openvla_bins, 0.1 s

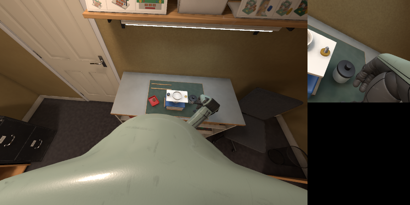R 376 23 869, -1 48 88, 43 -79 43, 31, tips 19 31 149, 31 81 150, 9 81 150, -13 48 79. Camera 915, 0 -47 -88

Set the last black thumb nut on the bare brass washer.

130 136 141 128 125 120 69 128 128 128 128 128 128 128 128 128 128 128 128
